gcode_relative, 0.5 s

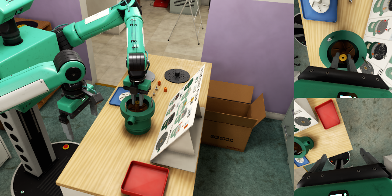R 585 -218 319, 1 0 -100, 0 -100 0, 110. L 594 126 154, 0 0 -100, 99 10 0, 24. Base. Camera 1014 -631 873, -34 70 -63, 90 45 1

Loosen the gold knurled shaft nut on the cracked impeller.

T2 G91 G1 X0.0 Y0.0 Z0.0 A-0.1 B-0.1 C1.4 S36.3
